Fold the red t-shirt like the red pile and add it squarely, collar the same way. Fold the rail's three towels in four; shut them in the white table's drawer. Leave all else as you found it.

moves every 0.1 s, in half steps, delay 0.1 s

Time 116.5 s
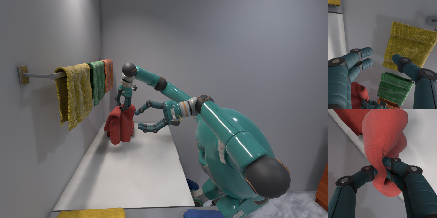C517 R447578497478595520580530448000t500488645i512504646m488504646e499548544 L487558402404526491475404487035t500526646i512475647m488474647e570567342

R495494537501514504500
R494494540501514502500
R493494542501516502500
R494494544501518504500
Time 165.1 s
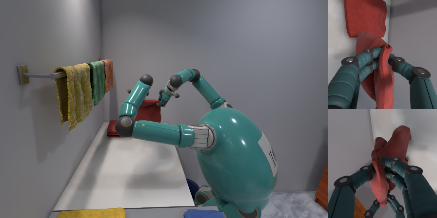C517 R500578536462572558510566425002t500485646i512504646m488504647e555534568 L465578531472570566491430570004t500515645i512494647m488494646e467580433

hold
hold
hold
hold
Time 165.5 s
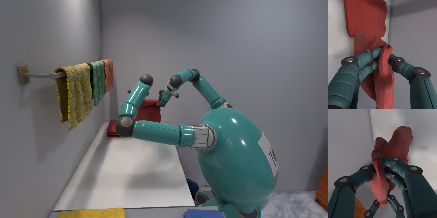C517 R500578536462572558510566425002t500485646i512504646m488504647e555534568 L465578531472570566491430570004t500515645i512494647m488494646e467580433

hold
hold
hold
hold
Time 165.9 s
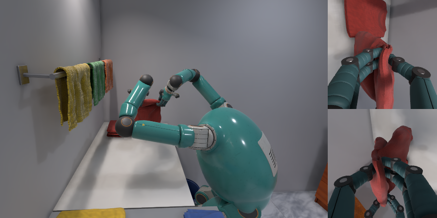C517 R500578536462572558510566425002t500485646i512504646m488504647e555534568 L465578531472570566491430570004t500515645i512494647m488494646e467580433

hold
hold
hold
hold
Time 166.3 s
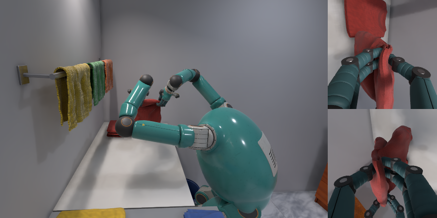C517 R500578536462572558510566425002t500485646i512504646m488504647e555534568 L465578531472570566491430570004t500515645i512494647m488494646e467580433

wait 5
R492500507503500501500 L492500507503500501500
R486500515 L486500515
R483500518503498501500 L481500519503498503500
R481498519503498503500 L481498519505498503500
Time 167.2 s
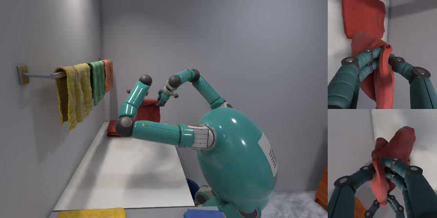C517 R498578538462571559509567426002t500485646i512504646m488504647e555534569 L463578533471569567491429569004t500515645i512494647m488494646e467581434

R482498516503500503500 L482500516505498503500
R482500516505500503500 L480500517505498503500
R480500517 L481500519505498503500
R479500520503498501500 L481500519505498503500
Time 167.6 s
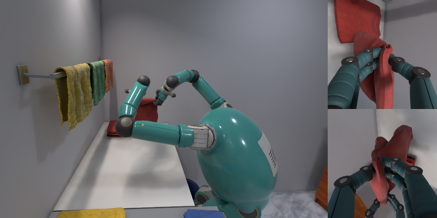C517 R494578542460568561509569428002t500485646i512504646m488504647e555535570 L459578537469566569491426567004t500515645i512494647m488494646e466582436

R479500520503498503500 L482500521505498503500
R481500519505498503500 L480498521505498503500
R480498521505498503500 L478498522506498504500
R478498522505498503500 L478500522506498504500
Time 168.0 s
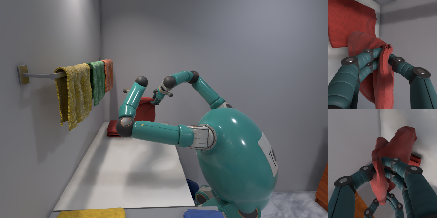C517 R489578546459566562509571430002t500485646i512504646m488504647e554537572 L454577542467562571492423564004t500515645i512494647m488494646e466583439

R478500522505500503500 L478502522505498503500
R476500523505500503500 L474500523505498503500
R475500525505498503500e502502506 L475500525508498504500
R475500525505498503500e502502506 L475500525508498504500
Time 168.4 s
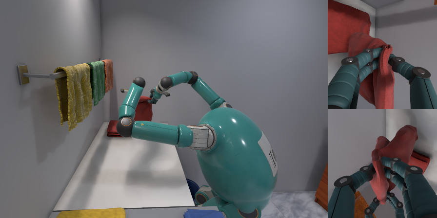C517 R483578551457563564508574433002t500485646i512504646m488504647e553538573 L449577547464559572492421561004t500515645i512494647m488494646e466584442

R475498525506498504500e500504506 L473500526506498504500
R473500526506498504500e498506507 L471500528506498504500
R471500528505498503500e498506507 L471500528508498504500
R471502528505498503500 L471500528509498503500
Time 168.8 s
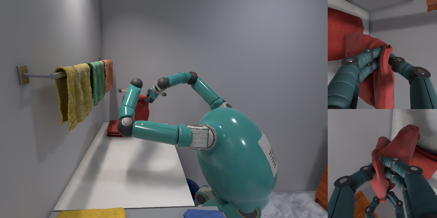C517 R477577557455560566508577436002t500485646i512504646m488504647e553539574 L443577553462554575494418557004t500515645i512494647m488494646e466586446

R470502531507498502500 L470502531509498503500
R471500533508498504500 L469502533509498501500
R469500533508498504500 L467500534509496503500
R468500536509498501500 L468500536509496503500
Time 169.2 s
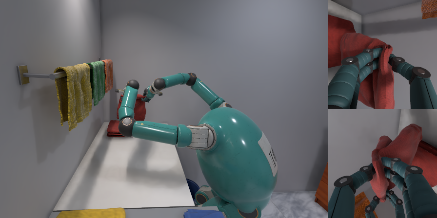C517 R470577564453556568507580440002t500485646i512504646m488504647e552541575 L436577560460549577494414551003t500515646i512494647m488494646e466588451

R467502534509498501500 L468502536509498503500
R468502536509498503500 L466502537511498503500
R468502536509498503500 L466502537511498503500
R467500534508498504500 L466502537509498503500
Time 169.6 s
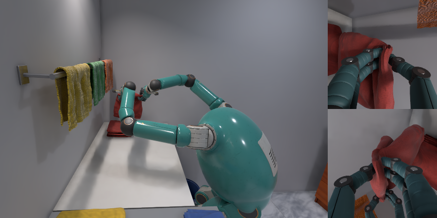C517 R463578573452550572507584446002t500485646i512504646m488504647e550544576 L428578568457542580495410544003t500515646i512494647m488494646e467590457

R466502532508498504500e492508496 L465500533511498503500
R466502530509498503500 L464502531511496503500
R463506527509498503500 L463506527509496503500
R462512525507498502500 L463512527509498503500
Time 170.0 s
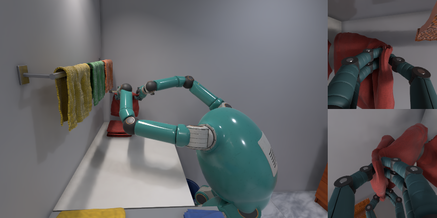C517 R455578580450545574506587451002t500485646i512504646m488504647e548547576 L420578576455535582495407537003t500515646i512495646m488494646e468591464

R464524518507498502500 L462524519
R469534508 L468534511504500501500
R481542494500498500500 L480540496500500500500
R494544483496500499500 L492544484494500500500
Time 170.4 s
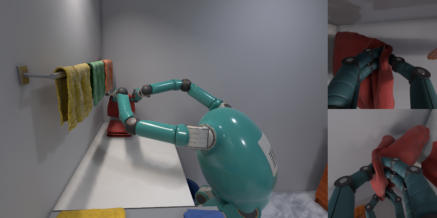C517 R448584583449542575505589454002t500485646i512504646m488504647e544552574 L413584579455532583496406534003t500515646i512495646m488494646e470594468

R503544476492502501500 L499542477491500499500
R503542472491502499500 L502544474491502499500
R503542470491502499500 L501542472489502497500
R503538470491502499500e492508488 L501538470487502498500
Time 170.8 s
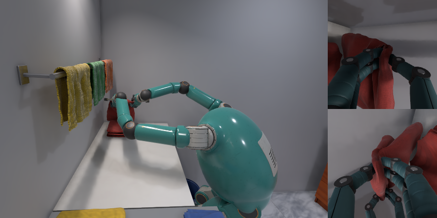C517 R448594578450546573506586449002t500485646i512504646m488504647e541557573 L413594574456538581496408540003t500515646i512495646m488494646e469598464

R502534468491502497500 L502532468487502498500
R501530466491502497500 L502532468489504497500
R502530468491502497500 L501532466488504496500
R502530468489502497500 L501530466488502496500
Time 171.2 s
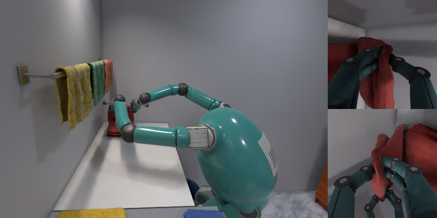C517 R448601571452553570507582443002t500485646i512504646m488504647e539559569 L413601567458546578495413549003t500515646i512495647m488494646e467600458

R504528467489502499500 L502528468489502497500
R502526468491502499500 L501528470489502497500
R502526468491502497500 L501524470489504497500
R503524470491502497500 L501524470489504497500
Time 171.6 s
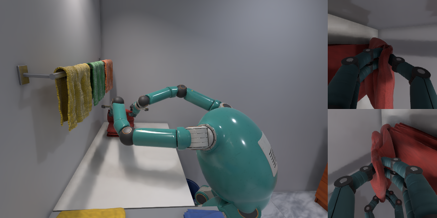C517 R448608563454559567507577437002t500485646i512504646m488504647e536562567 L414608560461554575493417556003t500515646i512494647m488494646e467600452

R501524470492502496500 L501524470488502496500
R501522472492504496500 L501522470488502496500
R501520472491502497500 L501520472489502497500
R501518472491502499500 L501520472491502497500
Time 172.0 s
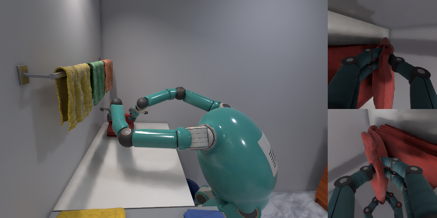C517 R449613557458564564508573432002t500485646i512504646m488504647e534566563 L414613553464561570492423563003t500515645i512494647m488494646e466600448

R501518472493502498500 L500518475491502497500
R501518472492502496500 L500516475491502497500
R502516474492502496500 L502516474491502497500
R502514474493502498500 L502516474491502497500
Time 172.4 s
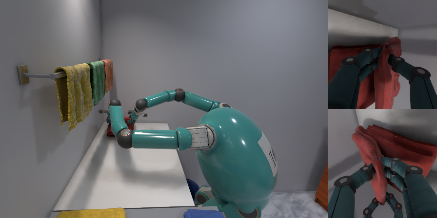C517 R449617551460569560509568428002t500485646i512504646m488504647e533568560 L414617547466567566492428568003t500514645i512494647m488494646e466600445

R503512476493502498500 L502512474491502497500
R503512476492502496500 L501510477491502499500
R503510476492502496500 L501510477491502499500
R501510477492502496500 L503512476491502497500
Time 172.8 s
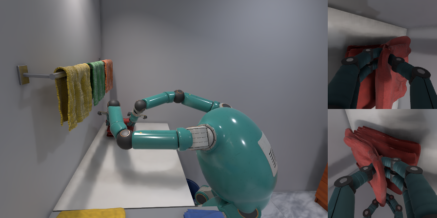C517 R450620545463573557509564424002t500485646i512504646m488504647e531570557 L415620542468572562491433573003t500514645i512494647m488494646e466600442

R503510476492502496500 L503510476491502497500
R503510476493502498500e497500484 L501508477491502497500
R501508477493502498500 L501508478491502497500
R501506478492502496500 L502508480493502498500
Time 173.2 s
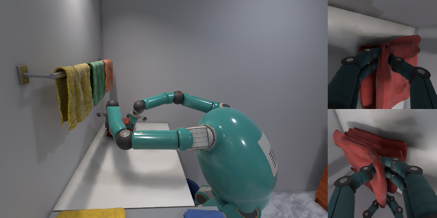C517 R450622540465577554510560420002t500485646i512504646m488504647e531571553 L415622536471577558491438578003t500514645i512494647m488494646e466599439

R503504489495502497500 L502506487496500499500
R501502496 L500502494497500499500
hold
hold
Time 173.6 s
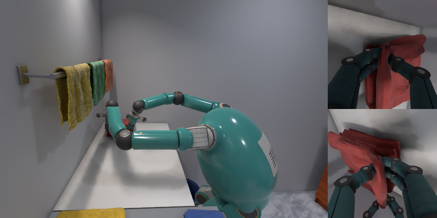C517 R451623538467579552510557419002t500485646i512504646m488504647e530572551 L416623534472579555491440580003t500514645i512494647m488493646e466599438

Rt500529484i500479488m500478487 Lt500472485m500520489
Rt500519490i500490494m500490493 Lt500482491i500512493m500510494
Rt500498498i500511500m500512499 Lt500503498i500490498m500490499
Rt500483500i500525500m500524500 Lt500518500i500479499m500478500
Rt500479501i500528500m500524500 Lt500522501i500475500m500474501
Rt500481501i500522500m500523500 Lt500519501i500478500
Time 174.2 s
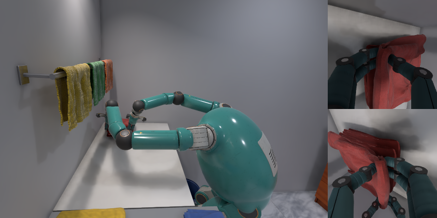C517 R450623538467579552510557419015t500482645i512514646m488514646e530572551 L416623534472579555491440580016t500518644i512485646m488485646e466598438

Rt500492500i500510500m500511500 Lt500508500i500489500m500491500
Rt500499500i500502500m500504500 Lt500501500i500497500
hold
R500502500 L500502500
hold
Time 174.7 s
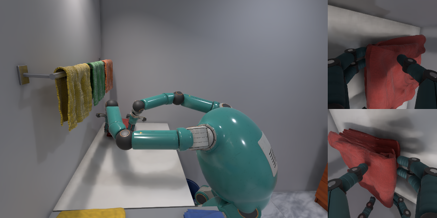C517 R451623538467579552510557419051t500465646i512534647m488533647e530572551 L416623534472579555491440580051t500535645i512466646m488467646e466598438

R500502500 L500502500
R500502500 L501502502
hold
R500502500 L500502500
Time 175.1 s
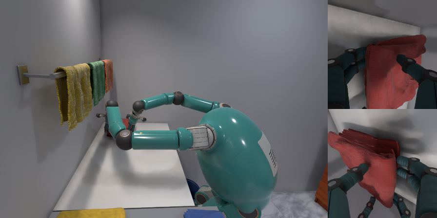C517 R451624538467579552510557419050t500466646i512533647m488533647e530572551 L416624534472579555491440580051t500534645i512467646m488467646e466599438

hold
R501500497 L499500498
R503498489 L501498489
R505496477 L504494480
R506492473 L504492475
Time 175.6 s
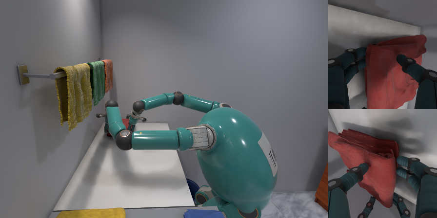C517 R451624537467579552510557419050t500466646i512533647m488533647e530572551 L416624533472579555491440580051t500534645i512467646m488467646e466599437

R508490474 L508490474
R508486479 L511488471
R508482480498500501500 L515486470
R510476484495498504500 L518486467
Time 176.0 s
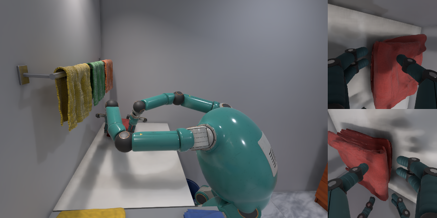C517 R452622531467579552510557419050t500466646i512533647m488533647e530571548 L418621527472578555491440580051t500534645i512467646m488467646e467598431

R509470489495498504500 L520486466
R507466489495498504500 L523484467
R508462491493496504500 L525484467
R508460493493496504500 L525484468
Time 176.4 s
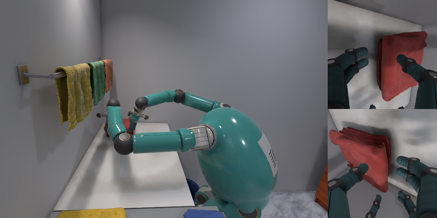C517 R454615528464580548509555417050t500466646i512533647m488533647e531567549 L422618520472578555491440580051t500534645i512467646m488467646e468596423

R507460496494498502500e511472509 L522486472
R505460496494498502500 L522488476
R504460501 L520488479
R505466503496498501500 L520490483
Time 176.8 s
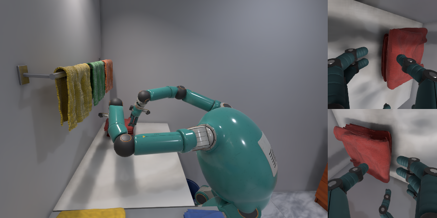C517 R456606526461581543510551414050t500466646i512533647m488533647e533562552 L427615513472578555491440580051t500534645i512467646m488467646e470593415

R504470501497498503500 L518494485
R503482501 L510496492
hold
hold
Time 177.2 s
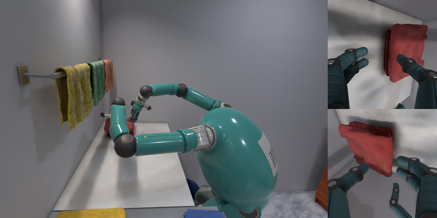C517 R457600527459581541510549414050t500466646i512533647m488533647e535559554 L431613510472578555491440580051t500534645i512467646m488467646e472591411

hold
R496506512501496497500 L495496516501494497500
R490510527504490494500 L488492533503486495500
R485512537506488494500 L483492545502482493500
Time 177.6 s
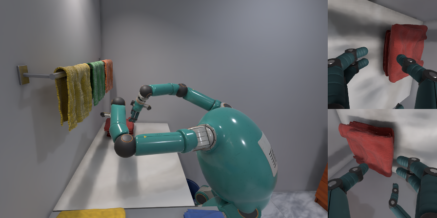C517 R456601528459581541512550414050t500466646i512533647m488533647e535559554 L431613512472578555489440579051t500534645i512467646m488467646e471592413

R483512539506486494500 L480492549503480491500
R483514544508484493500 L478492554505476490500
R482518548510482492500 L476494561505474490500
R480518553510482492500 L475496570504472488500
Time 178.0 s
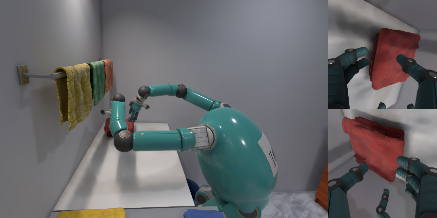C517 R453603536459581541523553419050t500466646i512533647m488533647e535561559 L426611522469579553472439575051t500534645i512467646m488467646e467593426

R477518558510480492500 L473498572504472488500
R477520558510480491500 L472500575504482494500
R477520558510480491500e502510520 L471502573
R478520554510480492500e504508520 L472506568
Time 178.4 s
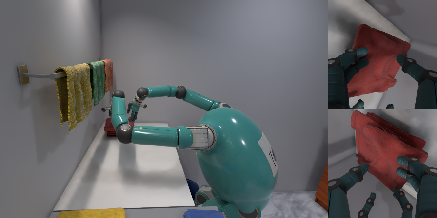C517 R448608549458581542538557427050t500466646i512533647m488533647e535564565 L420611538466580550455440566051t500534645i512467646m488467646e466592445

R481516551510480492500 L475508563
R483514544508482493500 L478510556
R483514539508486493500 L481510551
R487512536507488496500 L483512544
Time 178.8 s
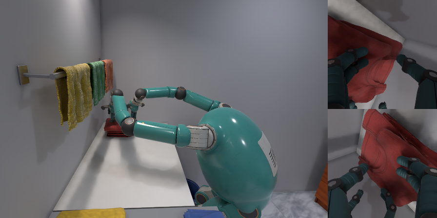C517 R443611560457580541552559438050t500466646i512533647m488533647e536567568 L414612552466580550455440566051t500534645i512467646m488467646e468591461

R489510529505490496500 L485510537
R493506517503494497500 L492504521
hold
hold
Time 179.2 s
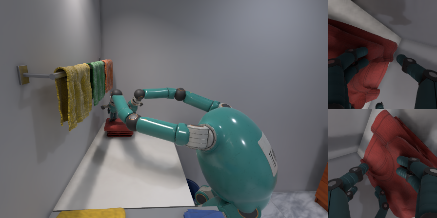C517 R441614566457580541558560445050t500466646i512533647m488533647e535569570 L411615560466580550455440566051t500534645i512467646m488467646e471589471

hold
hold
R501504502497500499500 L497504503499498498500
R501508504497502497500 L496510506497498497500
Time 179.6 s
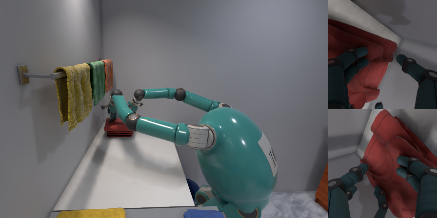C517 R441614566457580541558560445050t500466646i512533647m488533647e535569570 L411614560466580550455440566051t500534645i512467646m488467646e470590471

R501512504497502497500 L498512507495498497500
R501512502497502497500 L498510507
R501512502497502497500 L498510507497498497500
R501512502496502495500 L498512507497498497500
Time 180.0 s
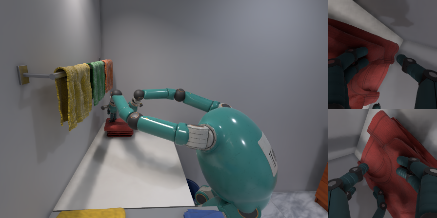C517 R441616567459582540559557443050t500466646i512533647m488533647e535570569 L411617561466582547453442567051t500534645i512467646m488467646e472589474

R501512502494502496500 L498512507495498497500
R501512502495502497500 L498510507
R501512504497502497500 L498510507497498497500
R501512502497502497500 L496510506497498497500
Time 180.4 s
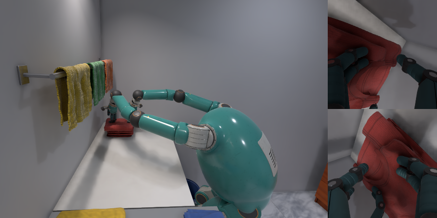C517 R441619567462585538560553440050t500466646i512533647m488533647e534572569 L410619562468584544451445568051t500534645i512467646m488467646e474588479

L497506505
hold
hold
hold
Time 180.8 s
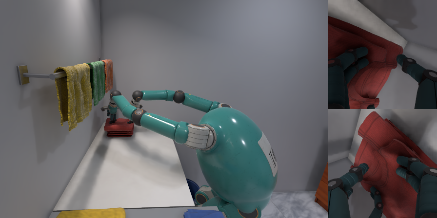C517 R441620567464586537560552439050t500466646i512533647m488533647e534573568 L410621563469585543450447568051t500534645i512467646m488467646e476586483

hold
R501502502 L500502500
R501504502 L500504500
R498504501 L500506500
R498504501
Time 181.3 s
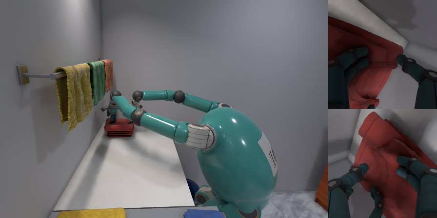C517 R441621568464586537560552439050t500466646i512533647m488533647e534573568 L410621563469585543450447568051t500534645i512467646m488467646e476587483

R501504502 L501502504
R500502506 L500500506
R499500509 L499500509501500502500
R499500511 L499500511
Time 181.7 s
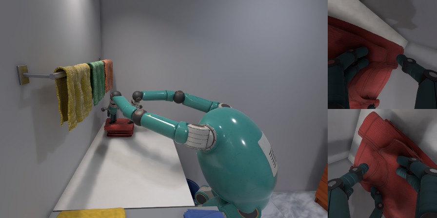C517 R441621568464586537560552439050t500466646i512533647m488533647e534574569 L410621564468585543450447568051t500534645i512467646m488467646e477587483

R499500511 L500500513503500501500
R500500513 L500500513503500503500
R500502513503500501500 L500500513503500503500
R500502513 L500500513503500501500
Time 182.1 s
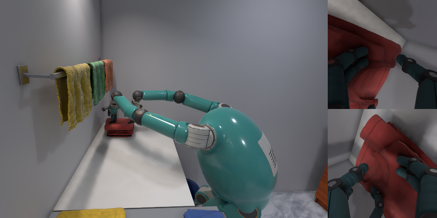C517 R441621571463585537560552439050t500466646i512533647m488533647e534574569 L410621567467583544451445567051t500534645i512467646m488467646e478586485

R499500511 L500500513503500501500
R499500511 L499500511
R499500509 L501500508503500501500m500501501
R499500509m500501500 L501500508
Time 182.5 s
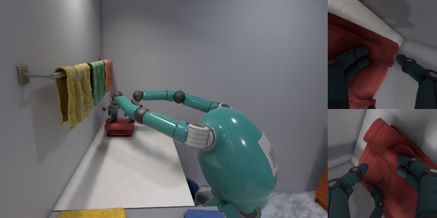C517 R441621573463585538560553439050t500466646i512533647m488533647e534574571 L410621569466582546451443566051t500534645i512467646m488467646e479586488

hold
hold
L500500500m500500499
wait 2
Lm500499500
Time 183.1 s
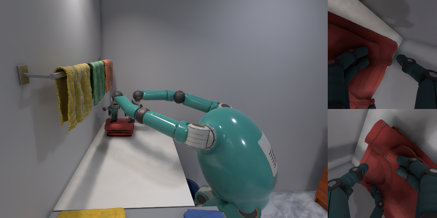C517 R441621574463585538560553439050t500466646i512533647m488534647e535574571 L410621570466582546451443566050t500534645i512467646m488467646e480586489

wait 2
R500502500m500499500 L498502501
R500504500 L498504501
R500506500 L500504500
R501506502 L500506500
R499504504 L499504503
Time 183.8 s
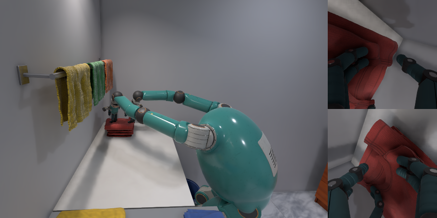C517 R441622574463585538560553439050t500466646i512533647m488533647e535575571 L410622570466582546451443566050t500534645i512467646m488467646e480586489

R498502507 L500502506501498502500
R498502507 L501498508503498501500
R498500507 L498500507503500501500
R499500511501500502500 L499500511503500501500
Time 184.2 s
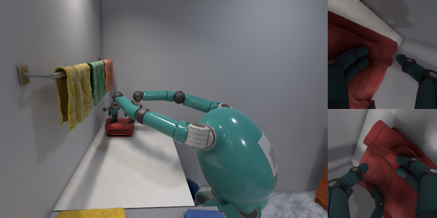C517 R441622575463585538560553439050t500466646i512533647m488533647e535575571 L410622571465581546451442565050t500534645i512467646m488467646e480586489

R500500513 L500500513503498503500
R498500513 L498500513
R497500511502500499500 L497500511503498501500
R500502513 L500498513503498503500
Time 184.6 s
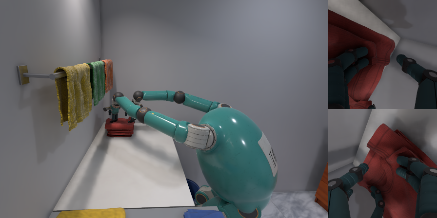C517 R440622577462585538559553439050t500466646i512533647m488533647e535575572 L409622573464580548451440564050t500534645i512467646m488467646e482585492

R500502513 L499500511503498503500
R499500511501500502500m500501500 L499500509
R499500509 L499498511503498501500
R499502509 L501500508
